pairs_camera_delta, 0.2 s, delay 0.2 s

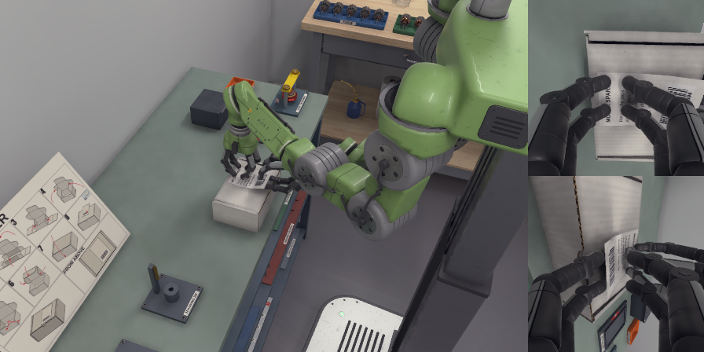R 11 3 1360, -79 22 57, -53 -71 -46, 22, tips 19 -19 147, 18 19 147, -18 19 146, -18 -20 147. L -68 -18 1403, -3 71 71, 94 26 -22, 11, tips 18 13 146, 18 -13 146, -18 -13 146, -18 14 147. Base. Camera 1921, 2 -71 -70

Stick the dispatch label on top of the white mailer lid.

R: position x=-1 y=+0 z=+1 rotation rx=+0.0 ry=+0.1 rz=-0.1 grip=-1 thumb thumb_x=+0 thumb_y=+0 thumb_z=+0 index index_x=+0 index_y=+0 index_z=+0 middle middle_x=+0 middle_y=+1 middle_z=+0 ring ring_x=+0 ring_y=+0 ring_z=+0 | L: position x=+0 y=+7 z=+5 rotation rx=-0.3 ry=+0.5 rz=-0.5 grip=+8 thumb thumb_x=+0 thumb_y=+1 thumb_z=+1 index index_x=+0 index_y=-8 index_z=+3 middle middle_x=+0 middle_y=-9 middle_z=+4 ring ring_x=+0 ring_y=+1 ring_z=+1 | base forward=+0 left=+0 turn_left=+0.0
